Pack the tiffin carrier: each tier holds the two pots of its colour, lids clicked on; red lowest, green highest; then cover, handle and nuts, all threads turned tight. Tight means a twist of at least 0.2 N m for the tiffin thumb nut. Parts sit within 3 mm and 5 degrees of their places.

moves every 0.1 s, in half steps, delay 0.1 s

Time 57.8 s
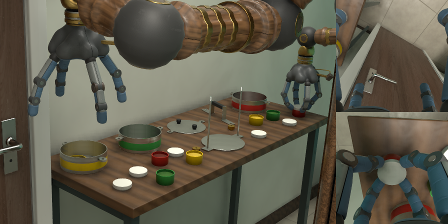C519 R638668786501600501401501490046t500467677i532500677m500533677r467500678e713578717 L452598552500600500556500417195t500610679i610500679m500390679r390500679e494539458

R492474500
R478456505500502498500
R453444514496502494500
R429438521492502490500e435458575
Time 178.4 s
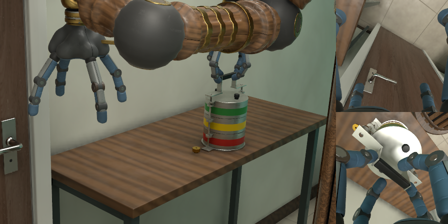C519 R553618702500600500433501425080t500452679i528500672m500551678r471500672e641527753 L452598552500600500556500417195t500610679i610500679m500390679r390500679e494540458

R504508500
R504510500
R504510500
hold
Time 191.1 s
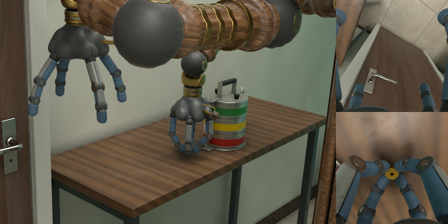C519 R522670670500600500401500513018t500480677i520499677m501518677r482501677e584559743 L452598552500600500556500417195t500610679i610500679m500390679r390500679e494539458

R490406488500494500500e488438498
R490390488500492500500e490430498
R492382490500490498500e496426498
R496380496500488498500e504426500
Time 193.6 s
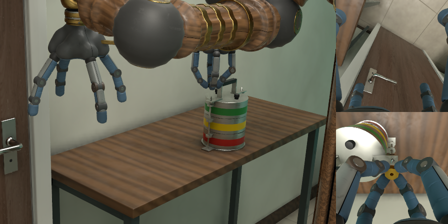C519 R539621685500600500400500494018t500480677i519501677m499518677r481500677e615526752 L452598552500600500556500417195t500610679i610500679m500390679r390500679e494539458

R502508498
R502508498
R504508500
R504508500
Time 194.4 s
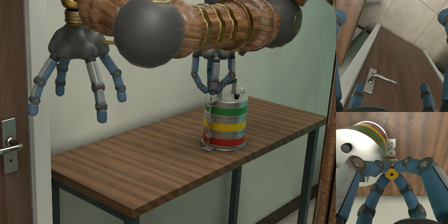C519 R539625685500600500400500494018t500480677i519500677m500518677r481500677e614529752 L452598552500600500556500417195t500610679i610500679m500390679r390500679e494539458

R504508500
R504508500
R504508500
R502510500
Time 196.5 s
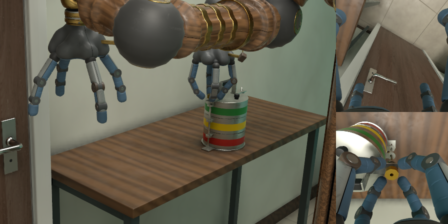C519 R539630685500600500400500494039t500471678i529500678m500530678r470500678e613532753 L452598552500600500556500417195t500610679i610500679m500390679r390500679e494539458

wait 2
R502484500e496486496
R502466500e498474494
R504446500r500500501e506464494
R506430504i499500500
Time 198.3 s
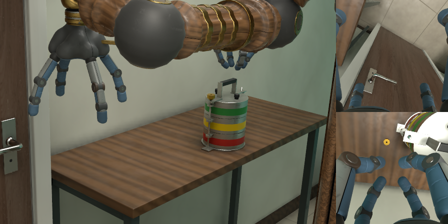C519 R564620738500600494406498465041t500470679i530500679m500531678r470500679e667536750 L452598552500600500556500417195t500610679i610500679m500390679r390500679e494539458

R508624512492438506500e494582506
R500624494492446506500e484582505
R493616484496462504500e474576505
R493600482500480502500e478564503
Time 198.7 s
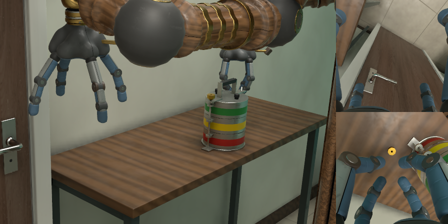C519 R566644740501599486428491431041t500469679i530500679m500531678r470500679e667550751 L452598553500600500556500417195t500610679i610500679m500390679r390500679e494539458

R495574482500492502500e484548501
R498546488e486526501
R500522494
hold
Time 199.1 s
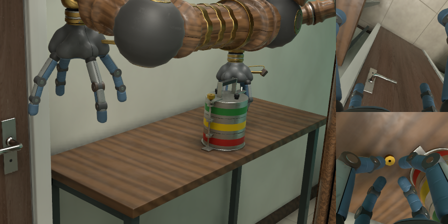C519 R564661737501599486435490425041t500469679i530500679m500531678r470500679e663560751 L452598553500600500556500417195t500610679i610500679m500390679r390500679e494539458

hold
hold
hold
R500500498
hold
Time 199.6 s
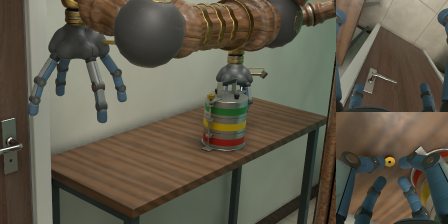C519 R564662737501599486435490425041t500469679i530500679m500531678r470500679e663561751 L452598552500600500556500417195t500610679i610500679m500390679r390500679e494539458

hold
hold
R502512500
R502526500
R502538500
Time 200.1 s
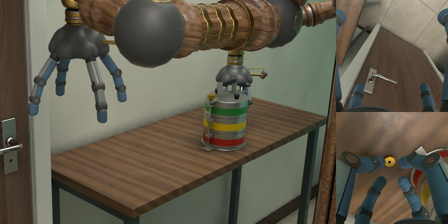C519 R564663737501599486435490425041t500469679i530500679m500531678r470500679e663561751 L452598552500600500556500417195t500610679i610500679m500390679r390500679e494539458

R502542500t500503500i498500500m500498500r502500500
R502536498t500508500i492500500m500493500r508500500
R502522500t500512500i488500500m500489500r512500500
R502510500t500511500i488500500m500489500r512500500
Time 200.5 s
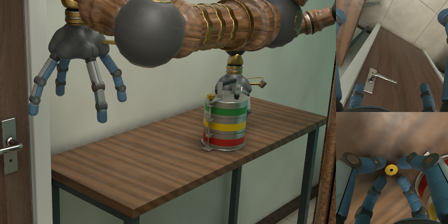C519 R564672737501599486435490425036t500473679i528500679m500529679r472500679e662567750 L452598553500600500556500417195t500610679i610500679m500390679r390500679e494539458

R502504498t500505500i494500500m500495500r506500500
Rt500502499i497500499m500499499r502500499
Rt500506496i491500494m500492495r509500494
Rt500511494i484500491m500486492r515500491
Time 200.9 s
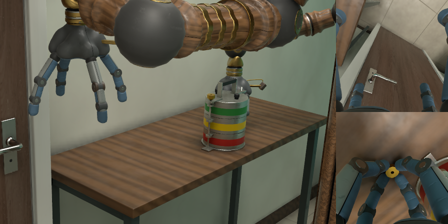C519 R564673737501599486435490425023t500480680i521500680m500522680r479500680e662568750 L452598552500600500556500417195t500610679i610500679m500390679r390500679e494539458

Rt500513493i481499489m500482490r519500489
R502500500m500483491r518500490
R498500508
R497500516
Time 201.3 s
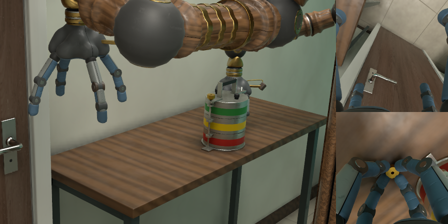C519 R564673737501599486435490425020t500481679i520500679m500521678r480500679e662568750 L452598553500600500556500417195t500610679i610500679m500390679r390500679e494539458

R497500518
R497500518t500509495i486500492m500487493r513500493
Rt500503499i495500498m500496498r505500498
Rt500499500i501500500m500501500r499500500
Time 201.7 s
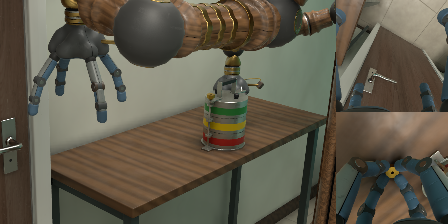C519 R563673741501599486435490425020t500481679i520501679m500521678r480500679e660568750 L452598552500600500556500417195t500610679i610500679m500390679r390500679e494539458

R502500500t500499500i501500500m500501500r499500500
Rt500498500i502500500m500501500r498500500
Rt500498500i502500500m500502500r498500500
Rt500493500i506499500m500506500r494500500
Rt500491500i508499500m500509500r492500500
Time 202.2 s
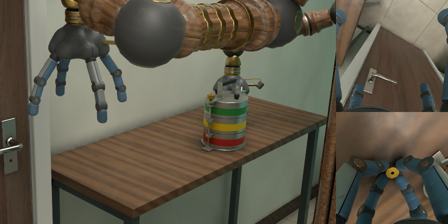C519 R563673741501599486435490425026t500478679i523501679m500524679r477500679e660568750 L452598552500600500556500417195t500610679i610500679m500390679r390500679e494539458

Rm500507500
Rt500496500i504500500m500503500
Rt500498500
hold
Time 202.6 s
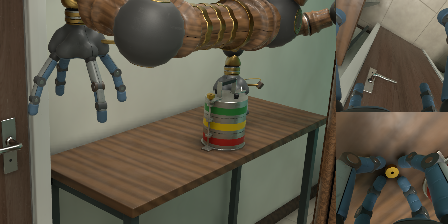C519 R563673741501599486435490425041t500470679i530500679m500531679r470500679e660568750 L452598552500600500556500417195t500610679i610500679m500390679r390500679e494539458

hold
R502488500
R502474498502502500500
R502464498508502500500
R502462496514500501500
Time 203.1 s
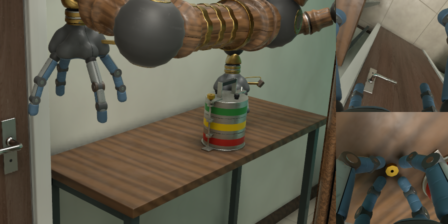C519 R563671741501599486434490425042t500469679i530500679m500531678r470500679e661567750 L452598553500600500556500417195t500610679i610500679m500390679r390500679e494539458

R500470496518500501500
R500482496518500501500
R502492496
hold
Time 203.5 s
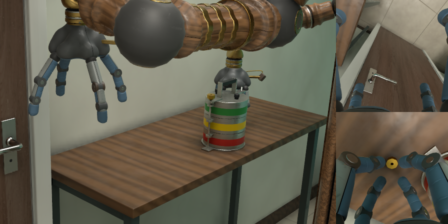C519 R562664741500600499434499425042t500469679i530500679m500531678r470500679e661561751 L452598552500600500556500417195t500610679i610500679m500390679r390500679e494539458

R502500500500500500500
hold
R502502500
R502512498
R502524498500500498500
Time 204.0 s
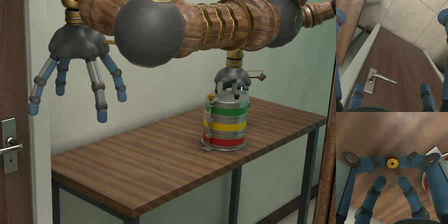C519 R562665741500600500434500425042t500469679i530500679m500531678r470500679e661562751 L452598553500600500556500417195t500610679i610500679m500390679r390500679e494539458

R502532500
R502536502t500503500i497500500m500498500r503500500
R504532500t500508500i491500500m500492500r509500500
R502520498t500512500i488500500m500489500r513500500
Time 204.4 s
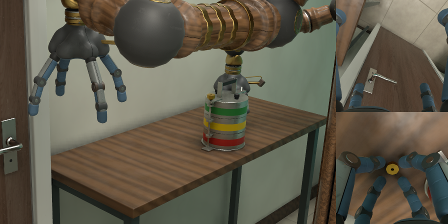C519 R562672741501600500434500425039t500471679i529500679m500530679r471500679e660567751 L452598553500600500556500417195t500610679i610500679m500390679r390500679e494539458

R502508500t500510500i494500499m500488500r506500499
Ri493500499m500495500r506500499
Rt500503498i493500497m500496497r506500497
Rt500510493i483500491m501486491r517500491
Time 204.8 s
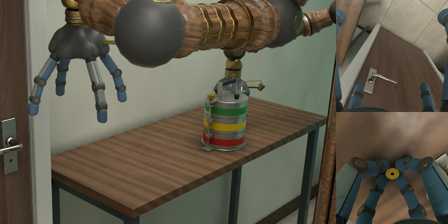C519 R562674741500600500434500425022t500480680i522500679m499522680r479500679e660567751 L452598552500600500556500417195t500610679i610500679m500390679r390500679e494539458

Rt500517490i475500485m501476485r526500485
Rt500518489i473500483m501474484r527501483
R502496500t500518489i472499482m501473483r528501482
R502482500
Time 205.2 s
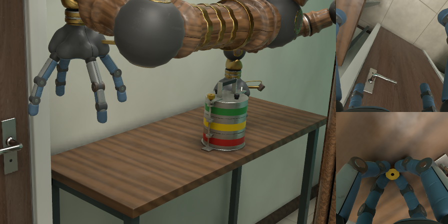C519 R562674741501600500434500425019t500482678i519501678m499520678r481499678e660567751 L452598553500600500556500417195t500610679i610500679m500390679r390500679e494539458

R500464502i473497483r529502482
R498438510500506500500m503474484r529503482
R499414516500516500500
R499394518500528500500e508442506
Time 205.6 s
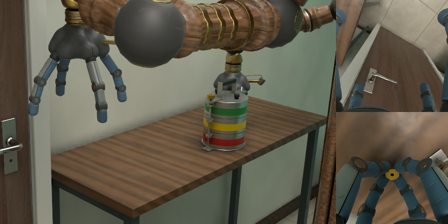C519 R562664743501600500431501427018t500482678i519502678m498520678r481499678e661561751 L452598553500600500556500417195t500610679i610500679m500390679r390500679e494539458

R497382514500536500500e506440504
R496378508500542500500e506442502
R500378500500546500500i473496484m504473484r529503482e506438502
R505384480498548500500e506438498
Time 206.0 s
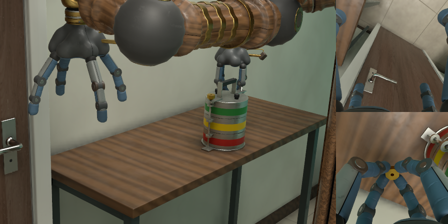C519 R561641745500600501416501446018t500482678i519502678m498520678r481499678e663550752 L452598553500600500556500417195t500610679i610500679m500390679r390500679e494538458

R510390460498546500500e508440496
R519414427500542500500e508450494
R524444403500538500500e502464496
R526482399498530498500e496486500
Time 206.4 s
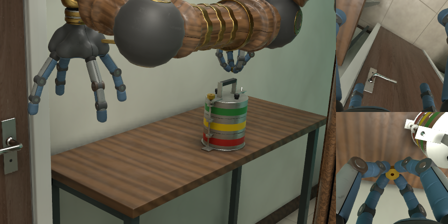C519 R564617733500600501402500482018t500482678i519501678m499520678r481499678e667535750 L452598553500600500556500417195t500610679i610500679m500390679r390500679e494539458

R523508413498518500500i473496482r529504481e494500502
R514528445498508500500
R507532478
R504522494
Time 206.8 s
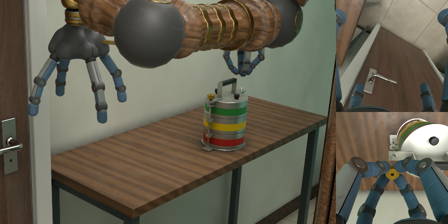C519 R568618718500600501400500494018t500482678i519501678m499520678r481500678e666536750 L452598552500600500556500417195t500610679i610500679m500390679r390500679e494539458

hold
R502498498498500500500
hold
hold
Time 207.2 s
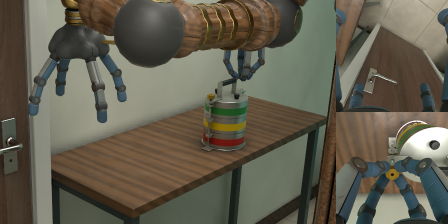C519 R568621718500600500400500494018t500482678i519501678m499520678r481500678e665538751 L452598553500600500556500417195t500610679i610500679m500390679r390500679e494539458

R502500500t499517490i473496483m504473483r529504482
R504504500
R504508500
R504508500
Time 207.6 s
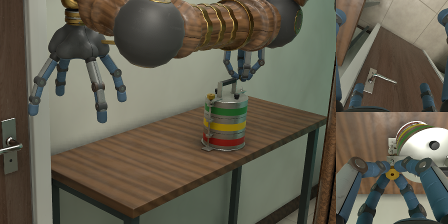C519 R568622718501600500400501494018t500482678i519500678m499520678r481500678e666538751 L452598552500600500556500417195t500610679i610500679m500390679r390500679e494539458

R502508500
R502510500
R504510500
R504508500
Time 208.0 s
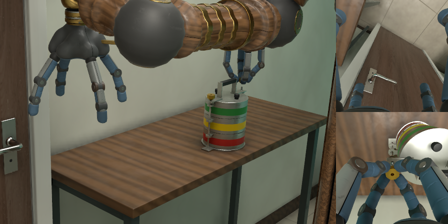C519 R568624718501600500400501494018t500482678i519500678m500520678r481500678e665540751 L452598552500600500556500417195t500610679i610500679m500390679r390500679e494539458

R504508500500500502500
R502508500
R502508498
R502510498
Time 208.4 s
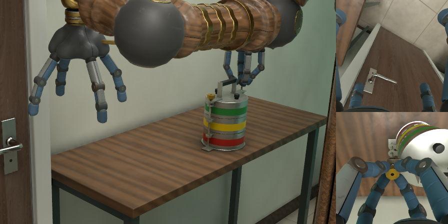C519 R568626718500600500400500494018t500482678i519500678m500520678r481500678e666541751 L452598552500600500556500417195t500610679i610500679m500390679r390500679e494539458

R504510500
R504508500
R502508500
R502508500
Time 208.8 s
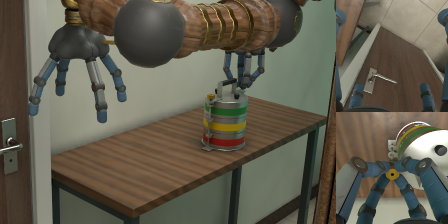C519 R568629718500600500400500494018t500482678i519500678m500520678r481500678e666543751 L452598552500600500556500417195t500610679i610500679m500390679r390500679e494539458

R502508500
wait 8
Rt499510495i484498492m502484492r517502491
Rt500501499i498500499m500498499r502500499
Rt500499500i501500500m500501500r499500500
Rt500499500i501500500m500501500r499501500
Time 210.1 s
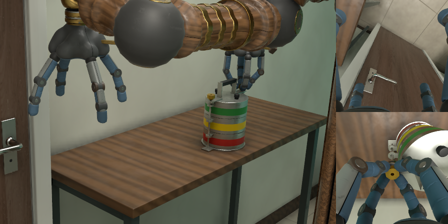C519 R568630718500600500400500494021t500481678i520500679m499521679r480499679e666544751 L452598552500600500556500417195t500610679i610500679m500390679r390500679e494539458

Rt500499499i501500499m501502499r499501499
Rt500498499i502500499m501502499r498501499
Rt500491500i509500500m501508500r491500500
Rt500490501i510499500m500509501r490500500
Rt500493501i507500500m500506501r493500500
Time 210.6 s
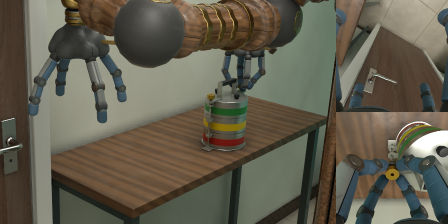C519 R568630718500600500400500494032t500474678i526500678m500526678r474500678e666544751 L452598552500600500556500417195t500610679i610500679m500390679r390500679e494539458

Ri503500500r497500500
hold
hold
R502486500 L511494514
R502468500 L523492531
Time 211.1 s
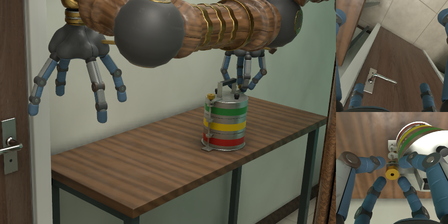C519 R568629718500600500400500494041t500470679i530500678m500531679r470500678e666543751 L453598554500600500556500417195t500610679i610500679m500390679r390500679e493539458

R502450500 L538494555500496500500
R504440500500496500500 L551496576500492500500e444484546
R502450500500480500500 L562500592500488500500e432474561
R502466500500464500500 L568504599500484500500e423476577
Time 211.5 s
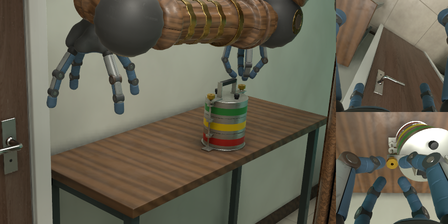C519 R568618718500600500400500491041t500470679i530500678m500531679r470500678e667538750 L461597567500600499560500420195t500610679i610500679m500390679r390500679e486537464

R502476500500454500500 L568506605502482500500e419480589
R502480500500448500500 L568506605502480498500e420478599
R502482500500448500500 L570508603502478498500
R504484498500448500500 L570510603502476500500
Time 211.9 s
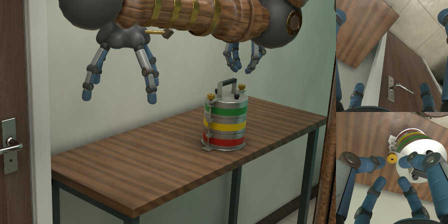C519 R568613718500600500410500456041t500470679i530500678m500531679r470500678e667535750 L476599590500600499571500430195t500610679i610500679m500390679r390500679e469530484

R504484498500448500500e498496500 L570510603502476500500
R502484498500448500500e494492500 L570510603502476498500
R502486498500448500500 L568512603502476498500
R502486498500450500500 L568514603502476500500e464490650
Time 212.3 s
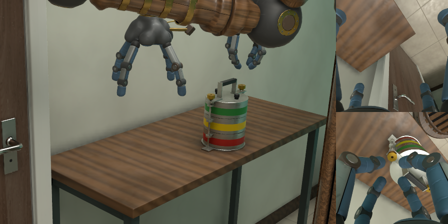C519 R568610718500600500439500420041t500470679i530500678m500531679r470500678e667534750 L492602616500600498585500447195t500610679i610500679m500390679r390500679e451525522

R502490498500450500500 L568512605504478500500e476492649
R502496498500448500500 L570514603504478500500e488498649
R502504498500448500500 L568516603502478500500e496504646
R500512498500448500500 L566518603502480498500e508510644
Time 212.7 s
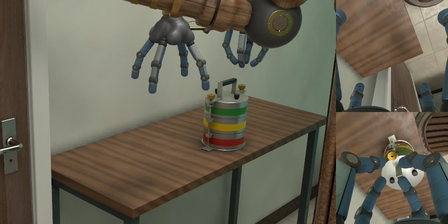C519 R568609718500600500470500404041t500470679i530500678m500531679r470500678e667535750 L506605637499600499592500461195t500610679i610500679m500390679r390500679e448523548

R500514496500450500500 L566520601502484498500e518514639
R500514496500454500500 L566522599504486500500e525514631
R500514496500460500500 L560524592504490500500
R502514496500468500500 L551526578
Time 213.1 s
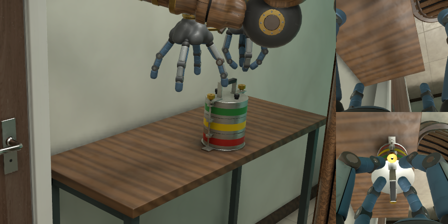C519 R568612718500600500508500400041t500470679i530500678m500531679r470500678e667538750 L520610660500600499596500472195t500610679i610500679m500390679r390500679e452524579

R502514496500482500500 L536526553
R500514496500492500500 L519524529
L506514512
R500500494
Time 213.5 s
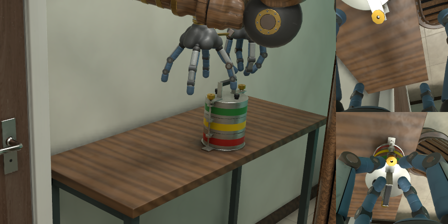C519 R568616718501600500520500402041t500470679i530500678m500531679r470500678e666541751 L527616670500600499596500473195t500610679i610500679m500390679r390500679e456529595

hold
hold
hold
hold
